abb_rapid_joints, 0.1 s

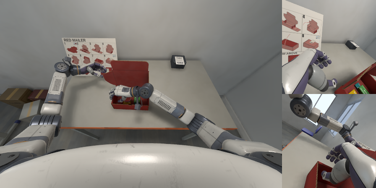R joints 32 15 -56 100 67 -42 -30, 433 163 886, 4 53 -85, 17 83 53, 36, tips 15 21 124, 21 72 125, 4 73 125, -13 72 121, -28 75 109. L joints 32 35 -8 69 96 -74 -1, 617 268 940, -18 -85 -50, -98 22 -2, 46, tips 15 -16 124, 21 -78 125, 4 -77 125, -12 -78 122, -27 -80 109. Torso joints 706. Base. Head 0 56. Camera 122 0 1406, 56 0 -83, 0 -100 0
T_ROB_R: MoveAbsJ [31.7,14.8,-56.4,100.1,66.9,-41.5,-29.7], vmax, fine, tool0;
T_ROB_R: g_MoveTo 36.3;
T_ROB_R: Set_thumb [15.2,21.2,124.4];
T_ROB_R: Set_index [20.9,72.4,125.4];
T_ROB_R: Set_middle [3.9,72.6,125.3];
T_ROB_R: Set_ring [-12.7,72.4,121.2];
T_ROB_R: Set_little [-27.9,74.6,108.9];
T_ROB_L: MoveAbsJ [32.4,34.9,-7.6,68.8,96.2,-73.9,-0.8], vmax, fine, tool0;
T_ROB_L: g_MoveTo 45.9;
T_ROB_L: Set_thumb [14.9,-16.4,124.2];
T_ROB_L: Set_index [21.2,-77.7,125.4];
T_ROB_L: Set_middle [3.9,-77.0,125.5];
T_ROB_L: Set_ring [-12.5,-77.9,121.9];
T_ROB_L: Set_little [-27.5,-79.6,109.5];
Set_torso [706.5];
Set_base [0.0,0.0,0.0];
Set_head [0.0,55.9];

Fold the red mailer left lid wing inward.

T_ROB_R: MoveAbsJ [31.7,14.5,-56.5,100.0,66.4,-41.3,-29.7], vmax, fine, tool0;
T_ROB_R: g_MoveTo 36.2;
T_ROB_R: Set_thumb [15.1,21.2,124.3];
T_ROB_R: Set_index [20.9,73.0,125.4];
T_ROB_R: Set_ring [-12.7,72.5,121.2];
T_ROB_L: MoveAbsJ [32.6,34.7,-7.9,68.9,95.6,-73.4,0.1], vmax, fine, tool0;
T_ROB_L: g_MoveTo 45.6;
T_ROB_L: Set_thumb [14.9,-16.3,124.2];
T_ROB_L: Set_index [21.2,-77.5,125.3];
T_ROB_L: Set_middle [4.1,-76.5,125.3];
T_ROB_L: Set_ring [-12.5,-78.1,122.0];
T_ROB_L: Set_little [-27.5,-79.8,109.5];
Set_head [-0.1,55.9];
